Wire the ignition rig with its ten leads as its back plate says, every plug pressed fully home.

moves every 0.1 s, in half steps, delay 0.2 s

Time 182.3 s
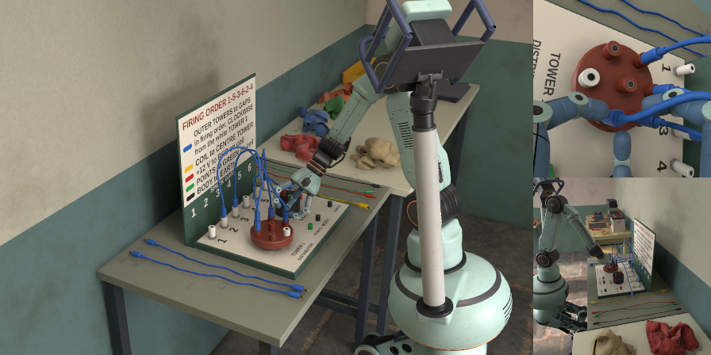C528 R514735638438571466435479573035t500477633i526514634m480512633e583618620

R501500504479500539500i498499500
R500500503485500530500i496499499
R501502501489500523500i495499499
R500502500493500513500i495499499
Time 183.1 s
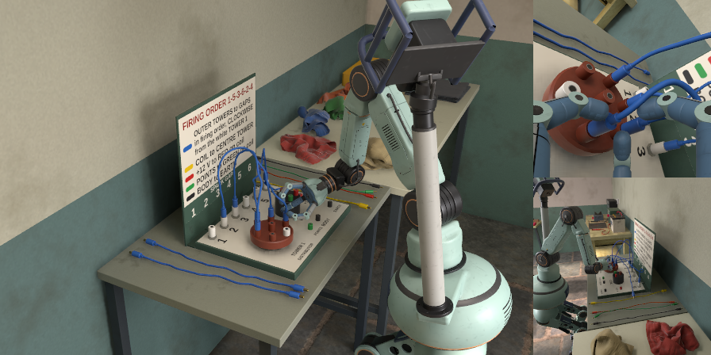C528 R514733639416529455447470579030t500477633i520512633m480512633e574632642

R509494503t500502499i497498498m503498498
R520484511t500506497i491494495m509495495
R533470524504500499500t500503499i496497498m504498498
R546458539510496496500t500499501i502501502m499501502
R545458549524490490500i504503503m496502503
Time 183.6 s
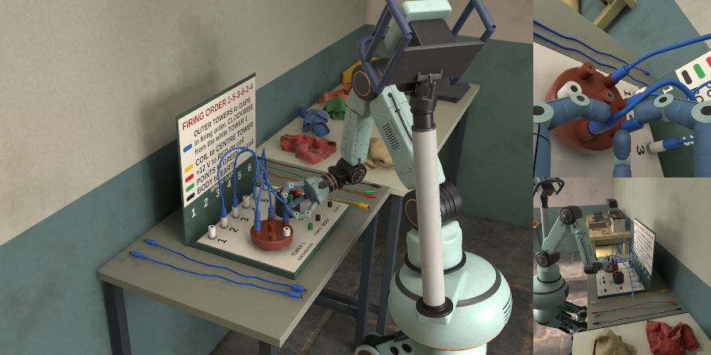C528 R515732640416529455447470579023t500480632i516510631m483510631e575631641

R532466556538482484500t500498501
R518474556546478481500
R511482561549474481500i501500500
R508490561549472481500
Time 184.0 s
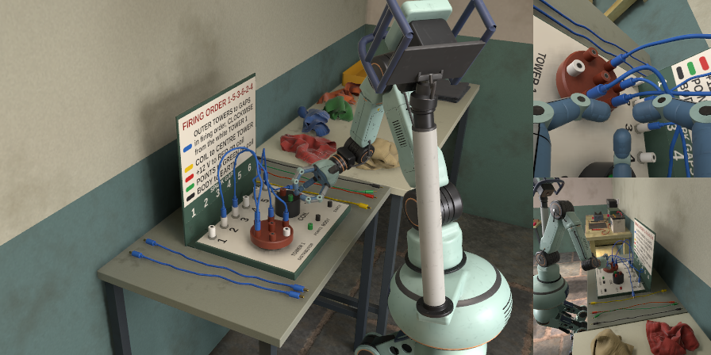C528 R524725648420539455441463572024t500479633i517510633m483510632e584623633

R507496562548470479500
R502500561545468480500
R498502559545468480500
R497504558545466480500
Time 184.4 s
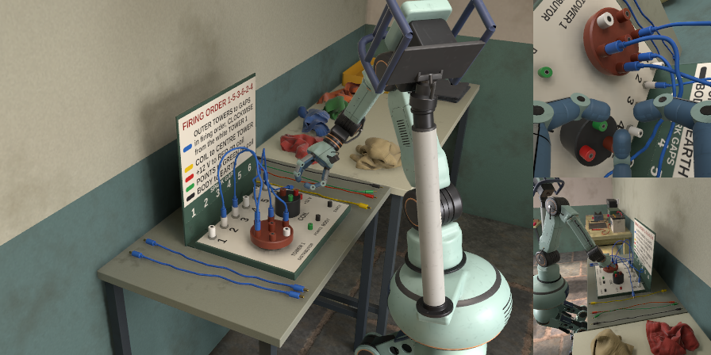C528 R527722663439569461421452538026t500479633i518510633m482510633e586620627

R495504557544464481500
R491506558542462480500
R490508557539464480500
R488510555538462478500
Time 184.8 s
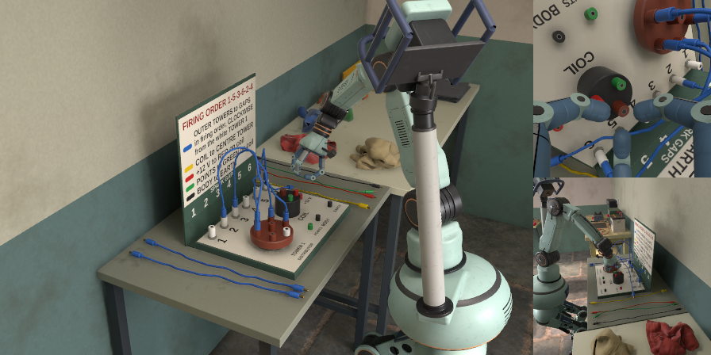C528 R527723674457586471410457505026t500479633i518510633m482510633e584620627

R487510554538462478500
R485514553538462475500
R484516551536460474500
R482520550535460473500
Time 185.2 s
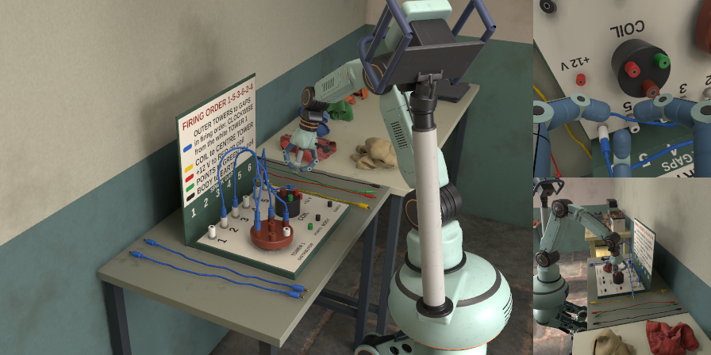C528 R526726689479597491409478465026t500479633i518510633m482510633e579623630

R482524547535460473500
R482530547534460471500
R482532544533462468500
R482536541532464470500
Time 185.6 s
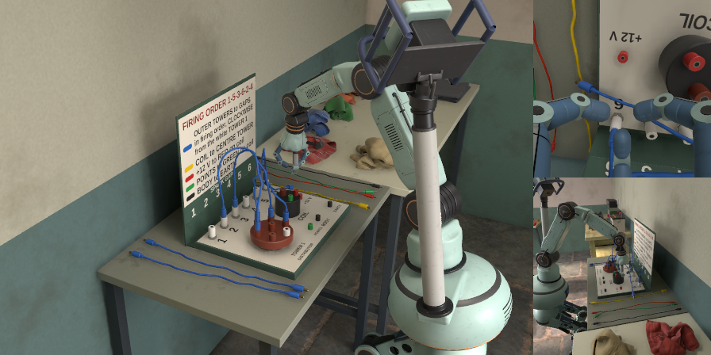C528 R523729699496599511420504440026t500479633i518510633m482510633e572627632

R484538537529466470500
R485546530525472474500
R483558523519480480500
R487560513511488489500
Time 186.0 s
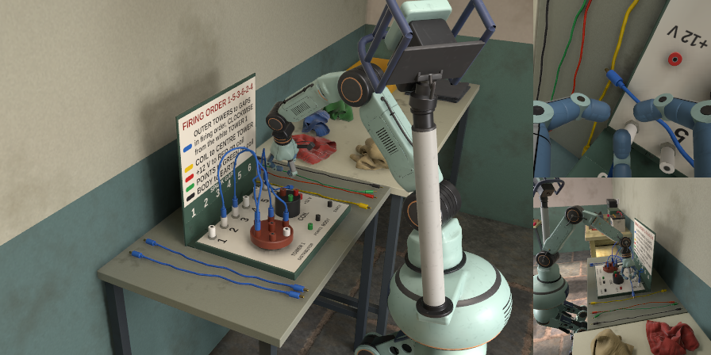C528 R519736709512593535444535425026t500479633i518510633m482510633e564634635

R493548499504496496500
R497528494
R500512497m498500500
R500504500
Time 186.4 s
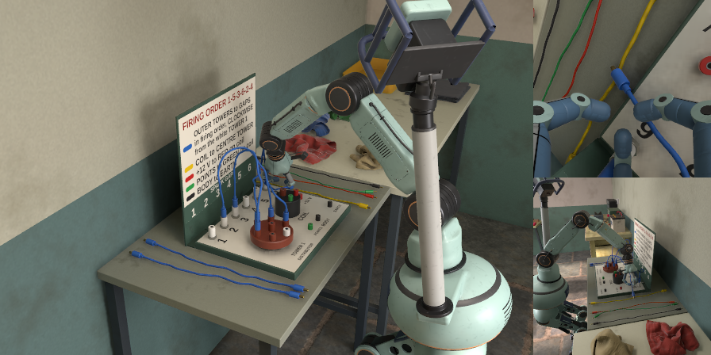C528 R516748714518586547460550423025t500479633i518510633m483510632e557641638

Rm498501501
hold
R500508500m497501501
R501520499501502499500m497501501
R501528496
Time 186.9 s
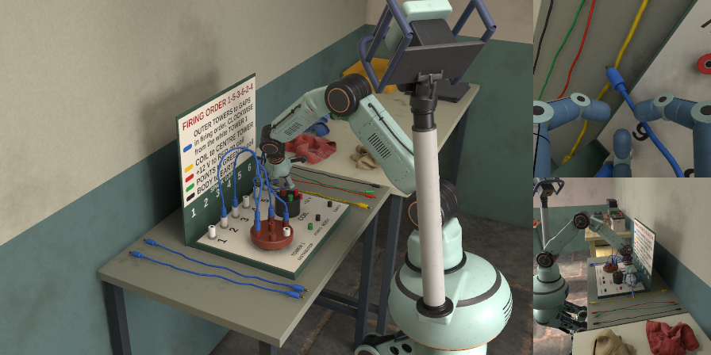C528 R516749713518586547460550423025t500479633i518510633m483510632e556642638

R500528497m498501501
R500520500
Rm500500501
Rm501499500
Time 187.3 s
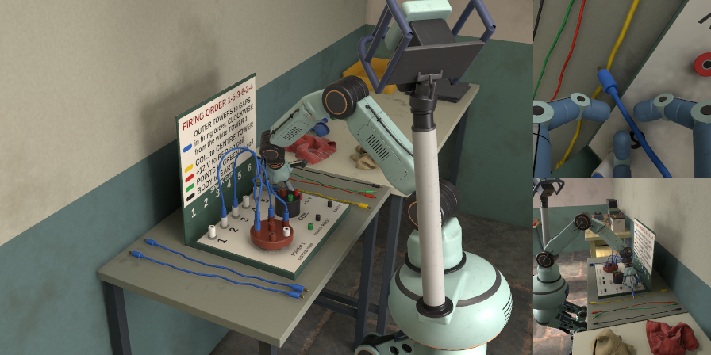C528 R516754713518586548460551424027t500479633i518510633m481511633e555644639

hold
Rt500501500i499500500m502498499
Rt500505500i495498500m505497500
hold
Rt500504500i496497500m505497500
Rt500504500i496497500m505497500
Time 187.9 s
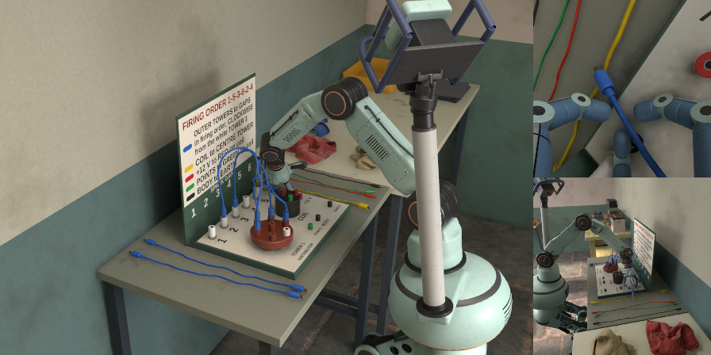C528 R516755713518586548460551424024t500480633i517510633m483510633e554645639

Rt500504500i496497500m505497500
Rt500504500i495497500m505497500
Rt500504500i495497500m505497500
Rt500505500i495497499m505497499
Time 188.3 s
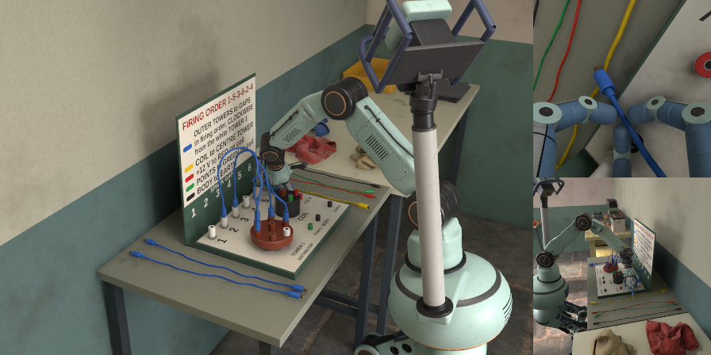C528 R516755713519586548460551424011t500486633i512507633m489506633e554645639

Rt500505500i494497499m506497499
Rt500505500i493498499m507497499
Rt500506499i498500498m503500498
Rt500504498i494498496m506498496
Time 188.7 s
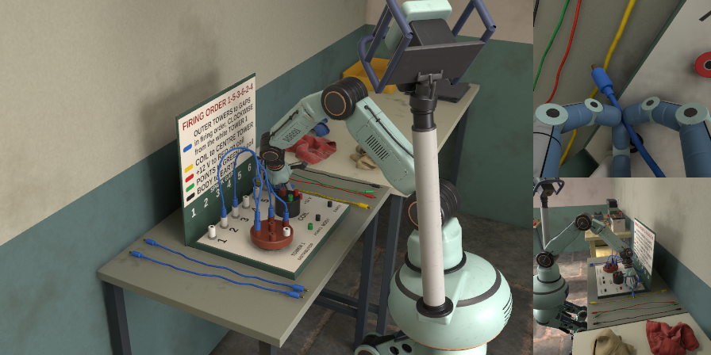C528 R516755713519586548460551424004t500490633i510504634m491504634e554645639

Rt500506495i490496493m509495493
Rt500507494i488494491m512493491
Ri488494491
Ri488494492
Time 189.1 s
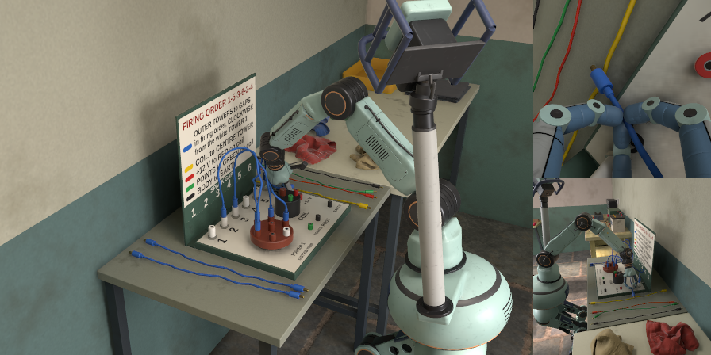C528 R516755713519586548460551424003t500492634i510505635m491505635e554644639

hold
hold
R509496508
R519490518
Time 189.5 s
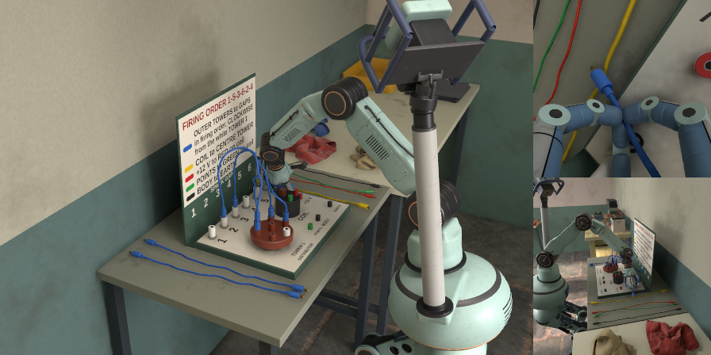C528 R516755713519586548460551424002t500491634i510504634m492503634e554644639

R526490525
R529494528
R529502528
R529508528
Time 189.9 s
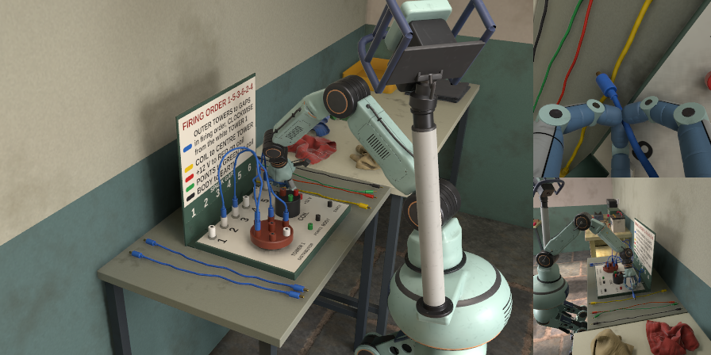C528 R520753716519586548460551424002t500492634i510503634m492502634e556643640

R524514524
R519518518
R510512510
hold
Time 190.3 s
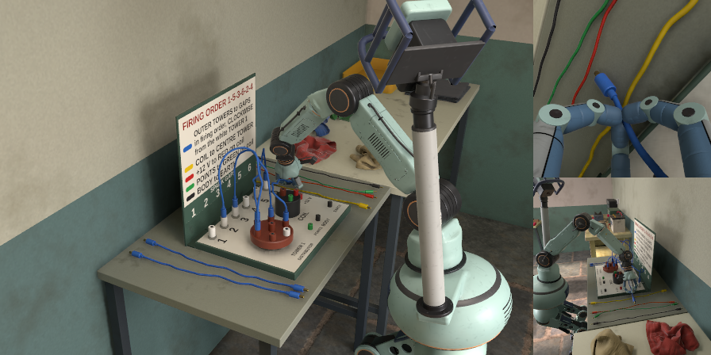C528 R526755722519586548460551424002t500492634i510503634m492502634e558644643

hold
hold
hold
Rt500506495i490497493m509497493
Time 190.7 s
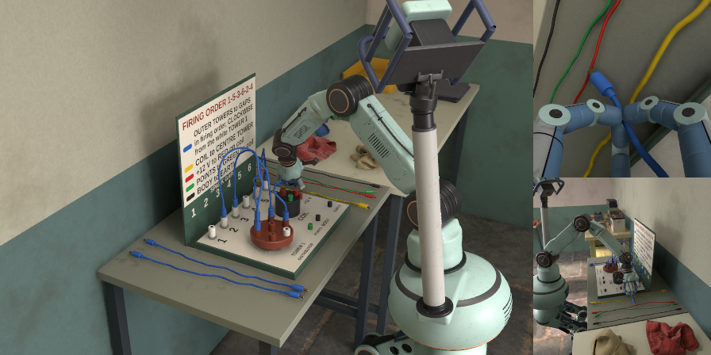C528 R527756723519586548460551424002t500492634i510503634m492502634e558645644

Rt500498497i497501496m501501496
Rt500490498i506506498m492506498
Rt500487499i509507499m489508499
Rt500488501i509507500m490508500
Rt500495500m494504500
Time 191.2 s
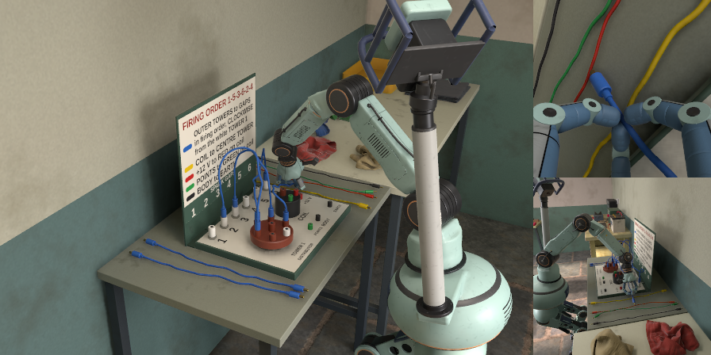C528 R527756723519586548460551424011t500486632i512506632m489505632e558645644

Rt500499500i502502500
hold
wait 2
R501500504503500497500m501500500
R506500511506502494500
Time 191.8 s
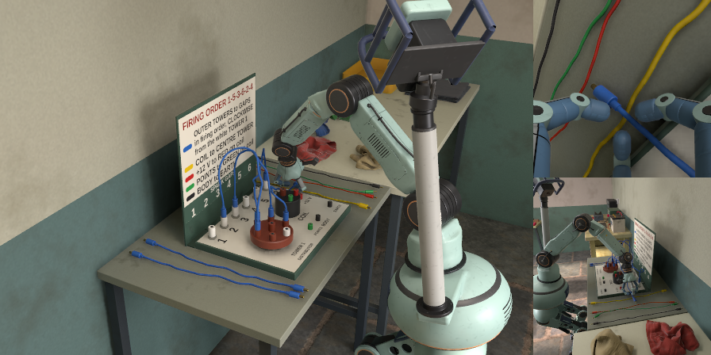C528 R527756723519586548460551424028t500478632i519511633m481511632e558645644

R509498517508502491500
R510498518511502491500
R510498518511502491500
R510498518513500490500
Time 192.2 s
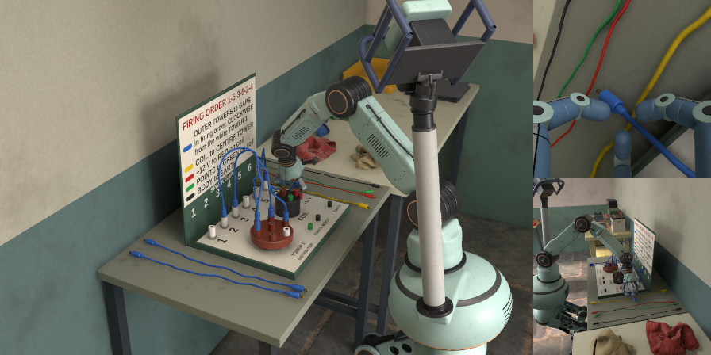C528 R528756724521584550460554426027t500478633i519511633m482511632e558646645

R509498520511500491500
R509498517511502491500
R506498514507502493500
R502498507504500496500
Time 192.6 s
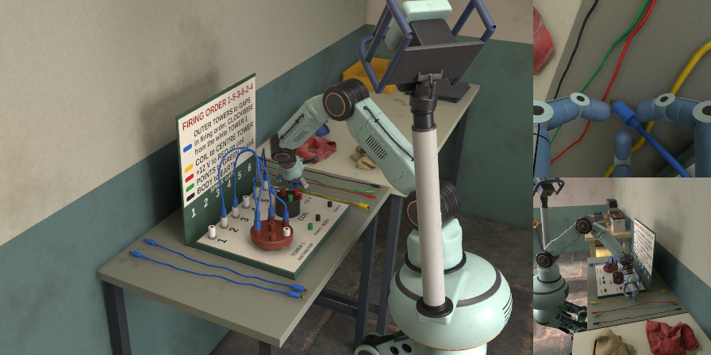C528 R530755729527578556464563431027t500478633i519511633m482511632e556648646

hold
hold
R491510492499494499500
R486520486497488497500
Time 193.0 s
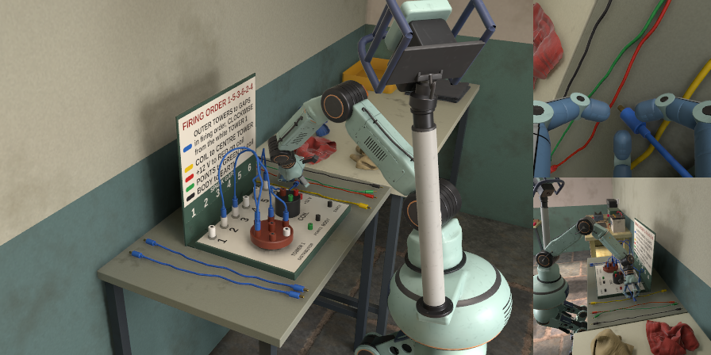C528 R531755731531574560466567434027t500478633i519511633m482511632e555650647

R486526489499488496500
R491526494500492497500
R497518497
Rm500504501
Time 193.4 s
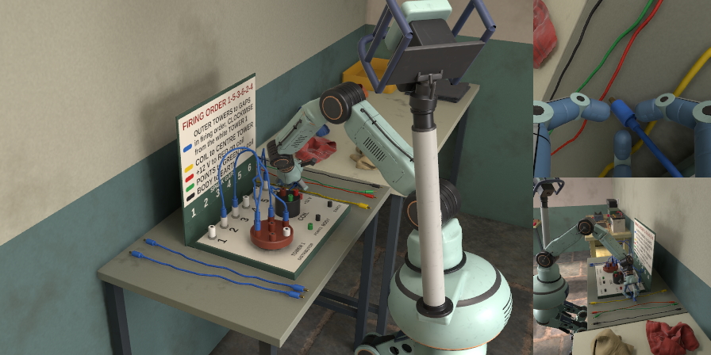C528 R529758729528574561471567432027t500478633i519511633m482511632e554651646

Rm499505501
hold
Rt500505500i496498500m505503501
R497504497m506502501
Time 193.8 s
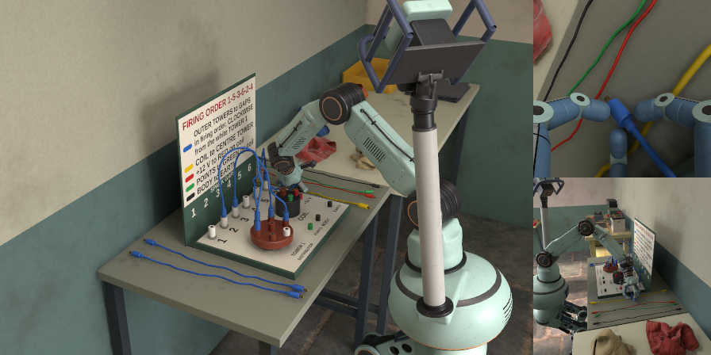C528 R529760729527575560471566431026t500478633i519511632m482506632e554651647

R499500496t500505500i496498500
Rt500504500i495498500m506501500
R500500497t500504500i496498500m506500500
Rt500504500i496498500
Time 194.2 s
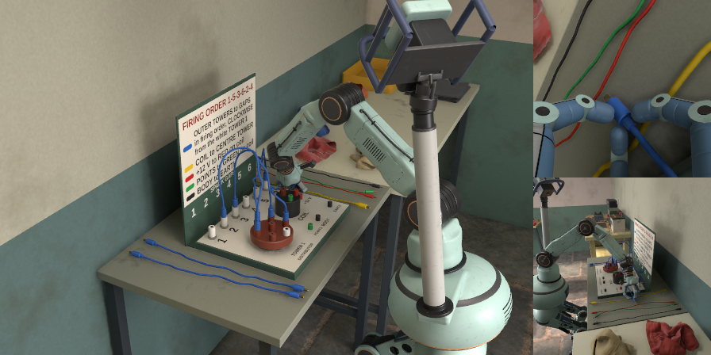C528 R528760729527575560471566431019t500483633i517509632m485505632e554651647

Rt500504500i500501500m501502500
Rt500502498i496498497m504500497
Ri495497496m505499496
Rt500502498i494496497m506498497
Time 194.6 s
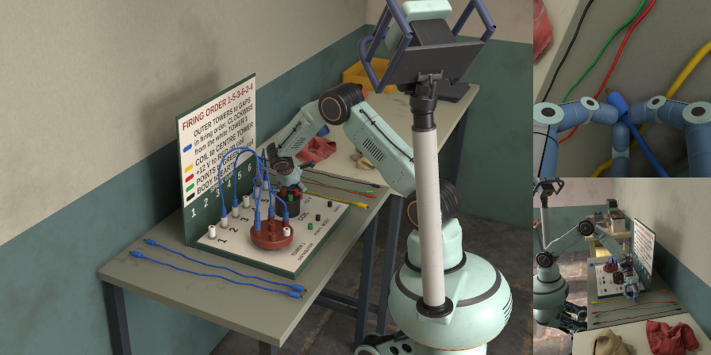C528 R529760729528574561472567431011t500487633i513507633m489504633e553651646

hold
Rt500503499m506499498
Ri494498497m506499497
R500496500t500503499m507498496
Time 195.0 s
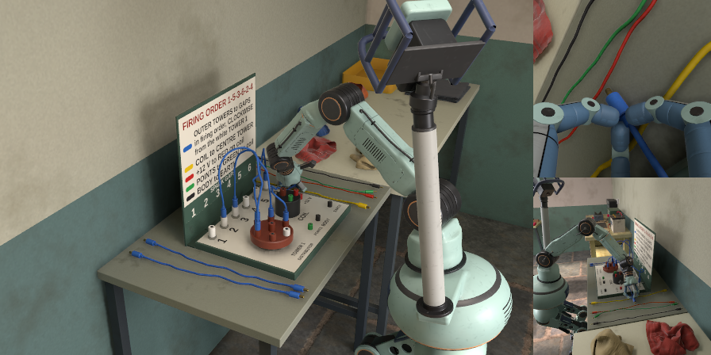C528 R529760729528574561473567431008t500488631i512506632m490503632e553651646

R500486500i493498496m508498495
R500476500t500503499i492497495m509497494
R500468500t500503498i491496494m509497493
R501474501t500504498i490496493m510497493
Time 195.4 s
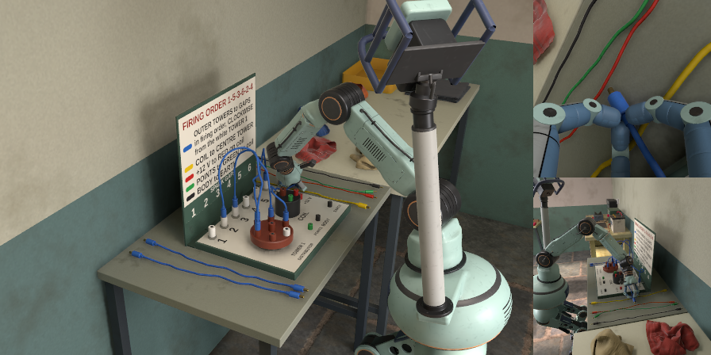C528 R528758729528574561473567431007t500490631i512506632m490503633e554651646

Rt500501500i492498496m508499496
R500498500t500499501i495500498m505501498
Ri494499498m506500498
Rm506500497
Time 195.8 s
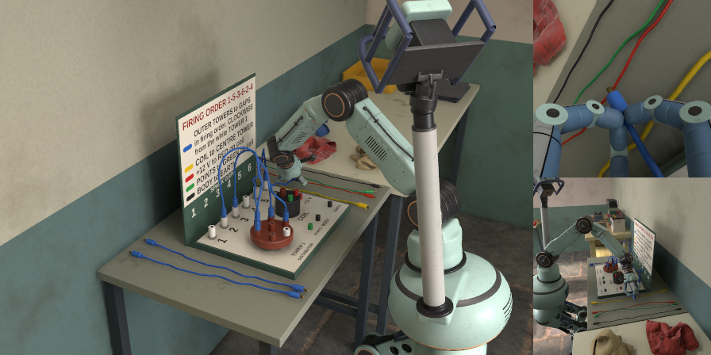C528 R529754729528574561473567431004t500492630i512504632m490502632e555648645

hold
R500488500t500503499i492497495m509498494
R500472500t500504498i490496493m511497493
R498452490497502506500
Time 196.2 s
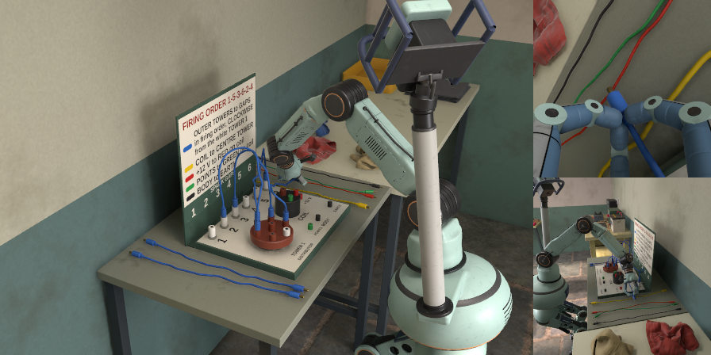C528 R529754729528574561473567431005t500491631i512505633m490502633e555648645

R497436475492504514500t500504497i488495492m513496491
R497436463485508524500
R497446460475512534500t500505497i487495492
R492452459469516540500i486495490m515495489
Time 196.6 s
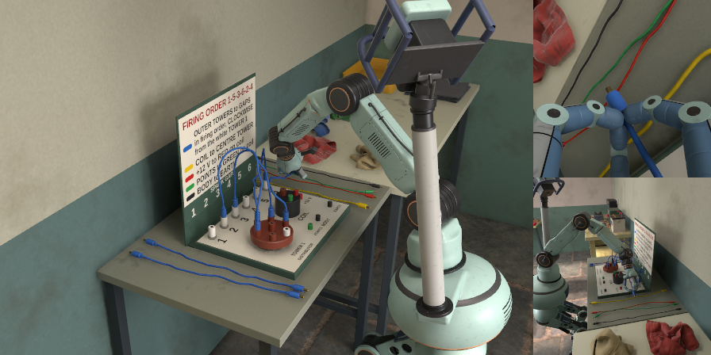C528 R528746727526576560470565430004t500493630i511504633m490502633e559641641

R489458456467518543500t500507496i485494489m516494488
R487464454465518542500
R482468452465520542500
R478474451462520539500i484493489m517494488
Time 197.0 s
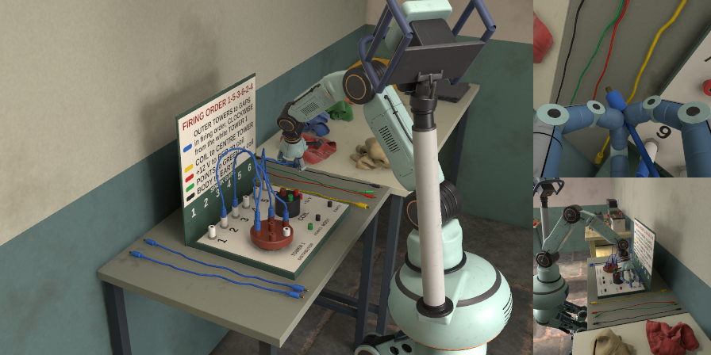C528 R527735718510590543450542424003t500493630i511504633m490502633e569631635

R475480448460520539500
R472484448458520537500
R470488451458518535500
R467492454457518533500
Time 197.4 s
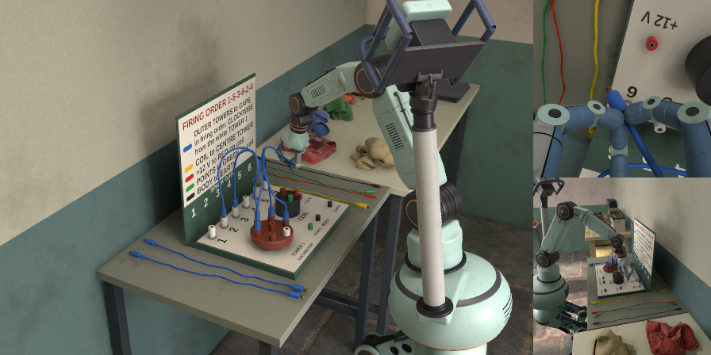C528 R521729705483597516430499428003t500493631i511504634m490502634e576626633

R464498454454518533500
R450506454461514526500
R431516450471510519500
R422520457483506512500
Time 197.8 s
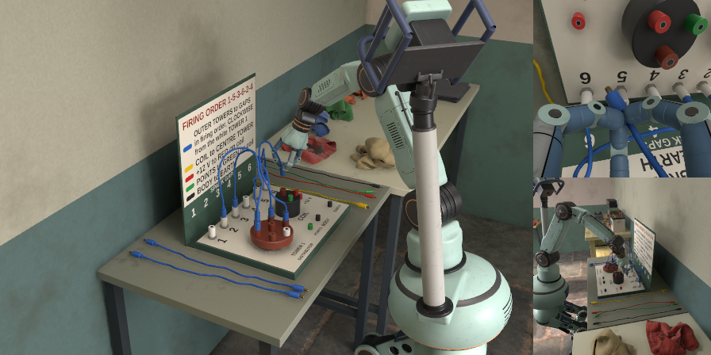C528 R513726694460591491426462445003t500493631i511504634m490502634e577626635

R422520469
R429518481
R436514488
R448510494
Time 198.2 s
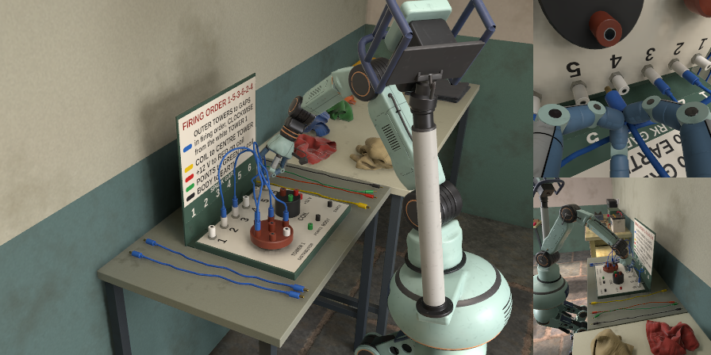C528 R498730685451585481428448455003t500493631i511504634m490502634e571631637

R457510495
R472506498
R487502499
hold
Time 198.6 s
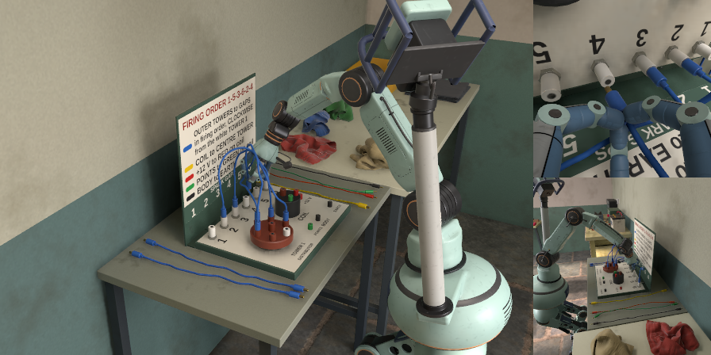C528 R487732683451585480428448455003t500493631i511504634m490502634e566635639

R500500500
hold
R504506499497500503500
R510514498492500509500
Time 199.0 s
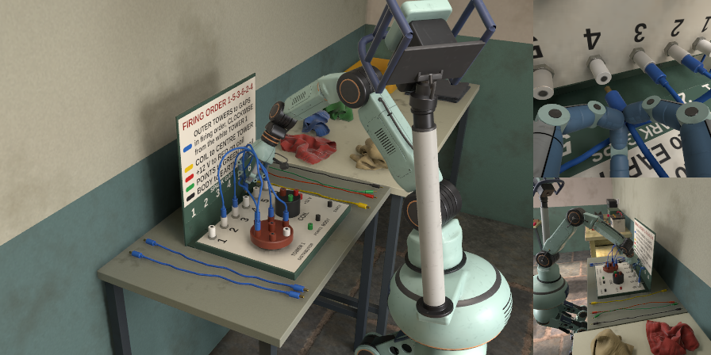C528 R484733683451585480428448455003t500493631i511504634m490502634e565636639

R510518501492500509500
R504514501
R497508500
R494506500
